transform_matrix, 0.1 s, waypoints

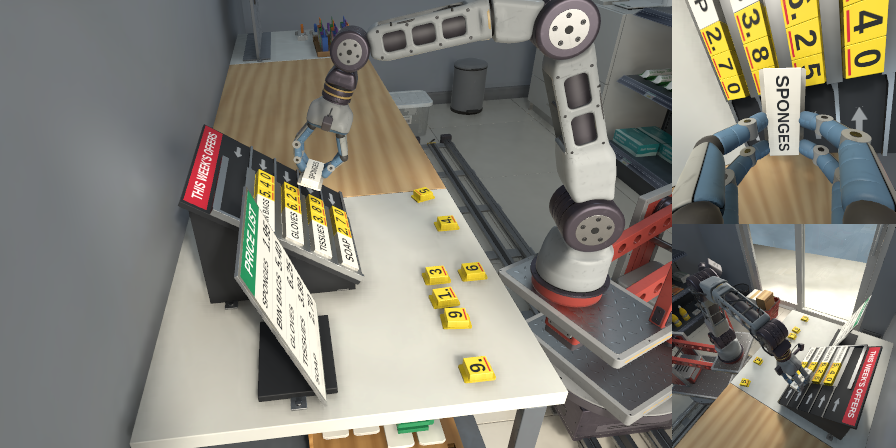R 822 -306 150, 31 -12 -94, 78 -53 32, 31, tips 19 -24 146, 18 23 146, -18 23 146, -18 -24 146. Base. Camera 1222 575 629, -38 -75 -55, -88 47 -4
matrix: 0.539 0.785 0.306 0.822 0.840 -0.530 -0.121 -0.306 0.068 0.322 -0.944 0.150; gripper: 0.031; thumb: 0.019 -0.024 0.146; index: 0.018 0.023 0.146; middle: -0.018 0.023 0.146; ring: -0.018 -0.024 0.146
base: 0.000 0.000 0.000

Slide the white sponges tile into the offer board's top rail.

matrix: 0.423 0.772 0.475 0.889 0.906 -0.380 -0.188 -0.371 0.035 0.510 -0.860 0.198; gripper: 0.016; thumb: 0.019 -0.014 0.143; index: 0.018 0.009 0.142; middle: -0.018 0.008 0.141; ring: -0.018 -0.008 0.141
base: 0.000 0.000 0.001
